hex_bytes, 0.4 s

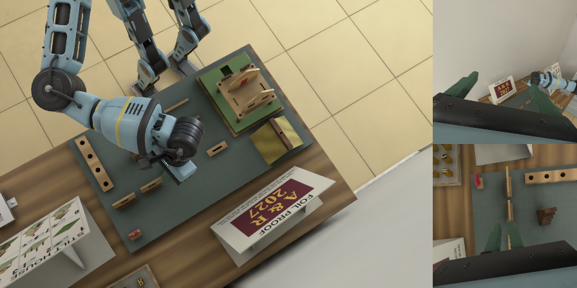R -44 1196 266, -26 94 -23, -66 0 75, 17. L 277 788 645, -8 15 -99, -98 19 11, 110. Base. Camera 1310, 7 96 29, 100 -8 0

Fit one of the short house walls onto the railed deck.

8717E78E677480A998C77800800800800800800000800800800
